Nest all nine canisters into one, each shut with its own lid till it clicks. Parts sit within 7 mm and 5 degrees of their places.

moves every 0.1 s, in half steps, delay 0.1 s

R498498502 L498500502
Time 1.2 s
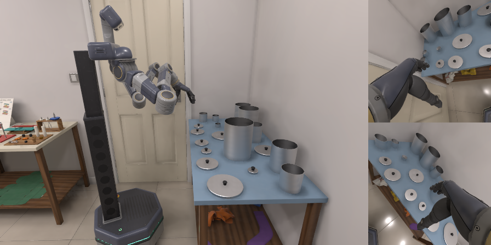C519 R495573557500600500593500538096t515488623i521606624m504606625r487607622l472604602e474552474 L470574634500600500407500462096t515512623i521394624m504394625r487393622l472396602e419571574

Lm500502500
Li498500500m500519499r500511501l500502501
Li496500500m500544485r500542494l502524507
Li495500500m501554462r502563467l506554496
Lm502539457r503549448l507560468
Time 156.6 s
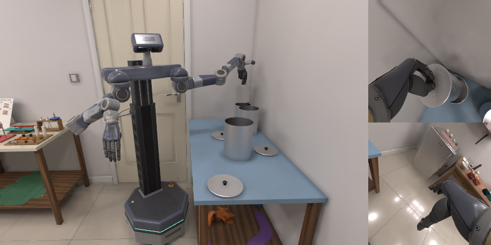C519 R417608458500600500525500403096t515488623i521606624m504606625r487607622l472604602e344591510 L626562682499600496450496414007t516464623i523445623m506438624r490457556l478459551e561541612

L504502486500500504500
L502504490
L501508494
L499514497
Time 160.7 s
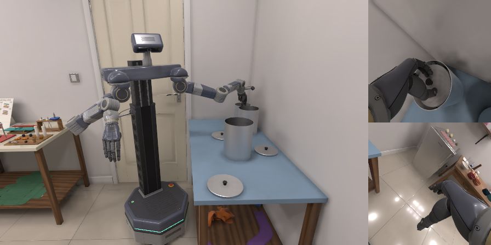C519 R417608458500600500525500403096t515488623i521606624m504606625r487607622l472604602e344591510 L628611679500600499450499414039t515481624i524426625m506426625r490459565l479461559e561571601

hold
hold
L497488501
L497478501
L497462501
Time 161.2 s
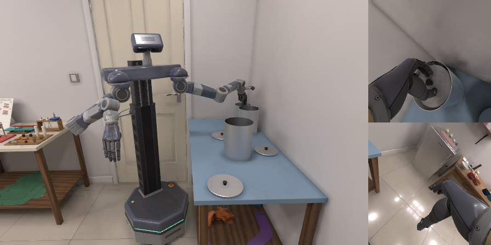C519 R417608458500600500525500403096t515488623i521606624m504606625r487607622l472604602e344591510 L628610679500600499450499413039t515481624i523426625m506426625r490460566l479461560e561570601

L496450498
L498438490500506500500
L498436475500512500500
L498452451500524500500e503480453
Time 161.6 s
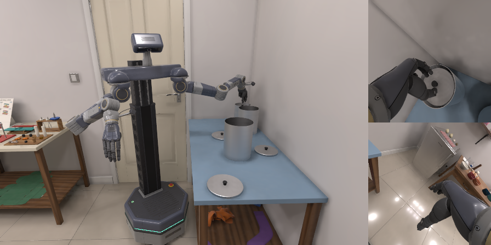C519 R417608458500600500525500403096t515488623i521606624m504606625r487607622l472604602e344591510 L628600678500600500448500414039t515481624i523426625m506426625r490460566l479461560e562566601

L496476430500534500500
L498492422500536500500
L498498422500536500500
L497500424500538500500
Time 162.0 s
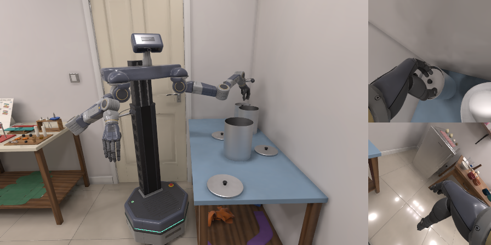C519 R417609457500600500525500403096t515488623i521606624m504606625r487607622l472604602e344591510 L628594664500600500431500428039t515481624i523426625m506426625r490460566l479461560e562564589

L497502424500538500500
L498502422500538500500e491498452
L498500422499536502500
L498498422499536502500
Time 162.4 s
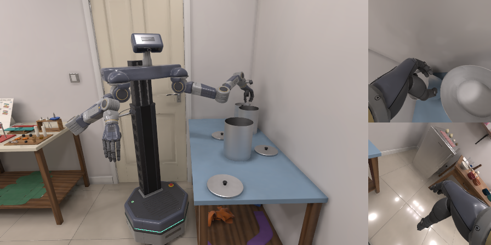C519 R417608458500600500525500403096t515488623i521606624m504606625r487607622l472604602e344591510 L628594647500600500413500451039t515481624i523426625m506426625r490460566l479461560e560565578

L499500423498538499500
L499500423498538499500
L498500422500538500500
L498500422500538500500
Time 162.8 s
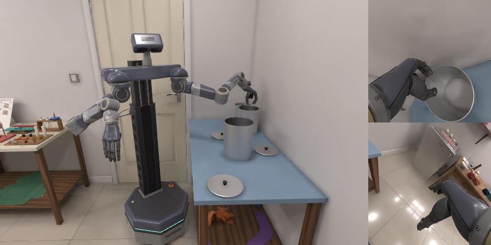C519 R417608458500600500525500403096t515488623i521606624m504606625r487607622l472604602e344591510 L628594630500600500403500477039t515481624i523426625m506426625r490460566l479461560e557566569

L499500425500536500500e489492471
L499502425497536501500
L498506422497536501500
L498514422500538500500
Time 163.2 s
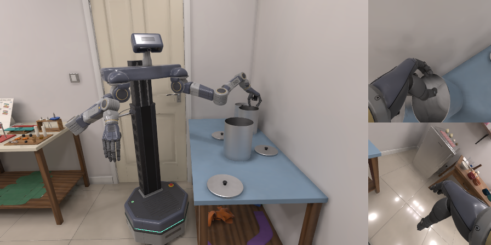C519 R417609458500600500525500403096t515488623i521606624m504606625r487607622l472604602e344591510 L628595612500600500400500505039t515481624i523426625m506426625r490460566l479461560e554566562

L499522423500538500500
L499530423500536500500
L499536423498536499500
L497540424498538499500e484514482
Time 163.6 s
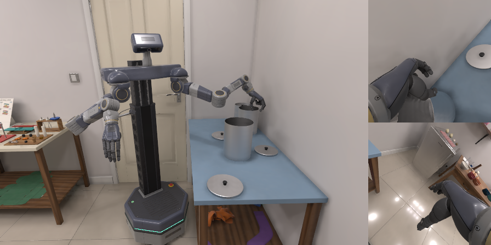C519 R417609458500600500525500403096t515488623i521606624m504606625r487607622l472604602e344591510 L628600595500600501406500533039t515481624i523426625m506426625r490460566l479461560e551569558

L497542424500538500500e484512482
L499542423500536500500
L499542423500536500500
L498542422498538499500
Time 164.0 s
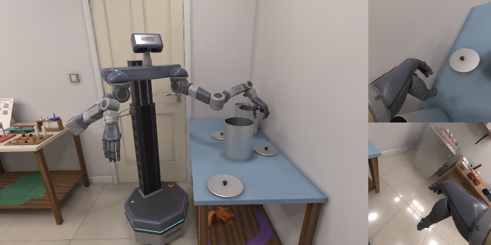C519 R417609458500600500525500403096t515488623i521606624m504606625r487607622l472604602e344591510 L628609577500600501419500559039t515481624i523426625m506426625r490460566l479461560e548572554

L498542422498538499500
L499542425500536500500
L499542425500536500500e501504503
L499542423498536499500e506500507
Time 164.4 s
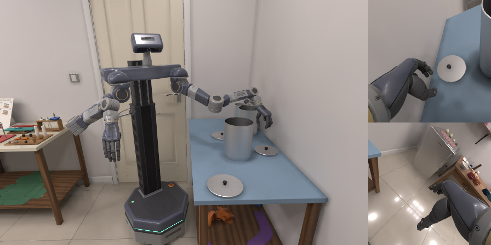C519 R417609458500600500525500403096t515488623i521606624m504606625r487607622l472604602e344591510 L628619560500600501439500579039t515481624i523426625m506426625r490460566l479461560e546575554

L499544425498536499500e508500510
L499554434500534500500
L499562443500528500500
L498562466498516499500
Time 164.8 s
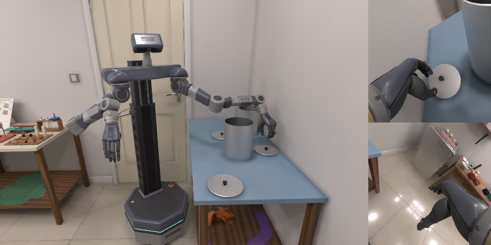C519 R416609457500600500525500403096t515488623i521606624m504606625r487607622l472604602e344591510 L628630543500600500463499593039t515481624i523426625m506426625r490460566l479461560e548576556

L499558488498506499500
L498546499
L499536502
L499524502
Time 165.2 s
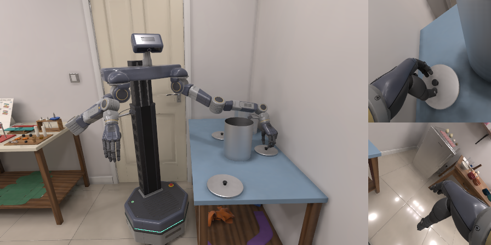C519 R417608458500600500525500403096t515488623i521606624m504606625r487607622l472604602e344591510 L628642539499600500470500595039t515481624i523426625m506426625r490460566l479461560e549579561

L499514502
L497506501
L497502501
hold
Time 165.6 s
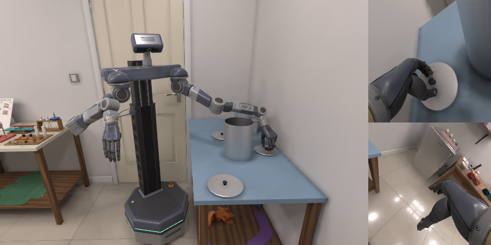C519 R417609458500600500525500403096t515488623i521606624m504606625r487607622l472604602e344591510 L628646539500600500470500595039t515481624i523426625m506426625r490460566l479461560e549581563

L499500502
hold
hold
L499500502t500496500i500504500m500503500
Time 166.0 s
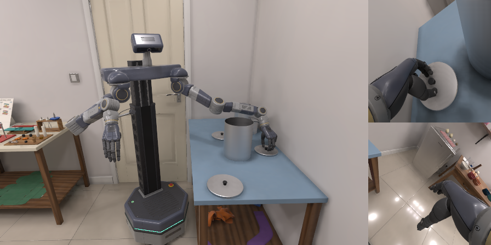C519 R417609458500600500525500403096t515488623i521606624m504606625r487607622l472604602e344591510 L628647539500600500470500595039t515481624i523426625m506426625r490460566l479461560e550581563

L499502502t500488500i500512500m500511500
Lm500511500
Lt500489500i500511500m500511500
Lt500497500i500505500m500504500
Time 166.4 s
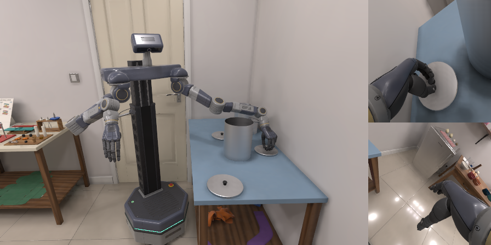C519 R417609458500600500525500403096t515488623i521606624m504606625r487607622l472604602e344591510 L628647539500600500470500595018t515470624i524437625m506436625r490460566l479461560e550581564

Lt500502500i500500499m500505500
L497490501t501494498i499503499m500502499l500500499
L497480501t502486496i499506498m500504498r500500497l500500497
L497466501t502480493i499509497m500506496
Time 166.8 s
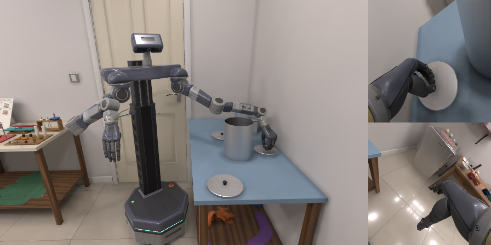C519 R417609458500600500525500403096t515488623i521606624m504606625r487607622l472604602e344591510 L628646539500600500470500595014t515469624i524439625m506440625r490460565l479461559e550581563

L498454504t501482494i499510497r500500497l501500497
L492440518500494500500m500507497r500500497l501499498
L483428534500488500500i498510497l501499498e479486458
L474424554500482500500r500500497l500500498e476486456
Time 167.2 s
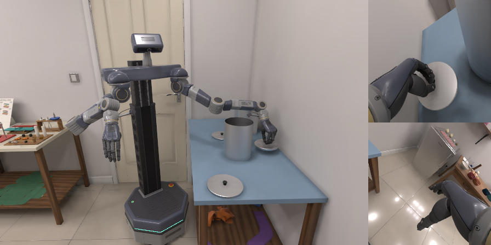C519 R417609458500600500525500403096t515488623i521606624m504606625r487607622l472604602e344591510 L627635541500600500467500594012t515467624i524440625m507440624r490460561l479460555e548579559

L469424569500476500500
L467426579500472500500t503483495r500499497l500500498
L468426582501472503500
L472428582501472503500
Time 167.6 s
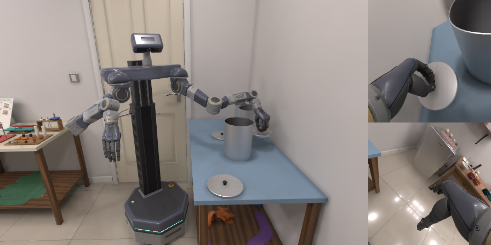C519 R416609458500600500525500403096t515488623i521606624m504606625r487607622l472604602e344591510 L621619556501600500450501587012t515467624i524439625m507440624r490459558l479460553e543577550

L474428583500472500500r500499499l500499499e508476497
L476428583500472500500e513470501
L478426584501472503500e519472511
L480432589501470503500i498511496r499499499l500499499e523472517
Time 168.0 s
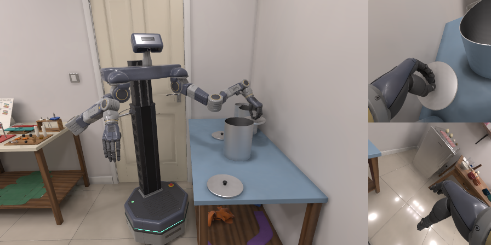C519 R417609458500600500525500403096t515488623i521606624m504606625r487607622l472604602e344591510 L616603574501600499433501574011t515467624i524439625m507440624r490458557l478459552e544572549

L481440592499468502500e527470523
L484458600500466500500e526482529
L486478605502464501500e525492533
L488492609502462501500e525496537
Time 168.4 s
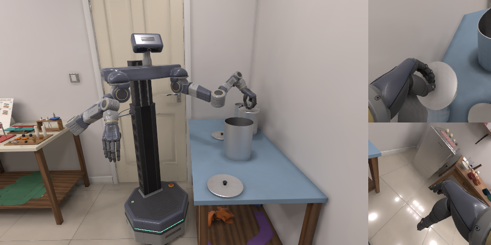C519 R416609458500600500525500403096t515488623i521606624m504606625r487607622l472604602e344591510 L612592594500600500416501555010t515466624i525440625m507441624r490458556l478458551e549567555

L493498609500462500500e525496542
L497500608500462500500
L502500608500462500500
L504498607500462500500
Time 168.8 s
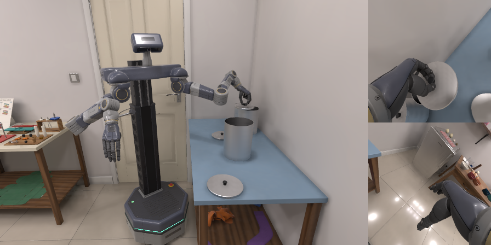C519 R417609458500600500525500403096t515488623i521606624m504606625r487607622l472604602e344591510 L611592618500600500404500528010t515466624i525440625m507441624r490458556l478458551e555566564

L508498609500462500500
L513498609502462501500e520488557
L515498608503462499500e518486558
L521498606501462498500e514488561
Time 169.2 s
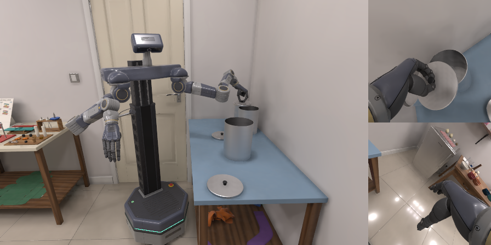C519 R417609458500600500525500403096t515488623i521606624m504606625r487607622l472604602e344591510 L613592642499600500400499500010t515466624i525440625m507441624r490458556l478458551e560564577

L525498605501462498500e512488567
L529500607500462500500e508486569
L532500604502464501500
L533500598503466499500
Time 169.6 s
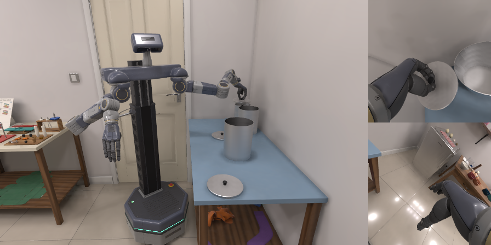C519 R417609458500600500525500403096t515488623i521606624m504606625r487607622l472604602e344591510 L619592666499600499404499471010t515466624i525440625m507441624r490458556l478458551e563561593

L532502589501468498500
L529506572501474498500
L522508554501480498500
L514514528
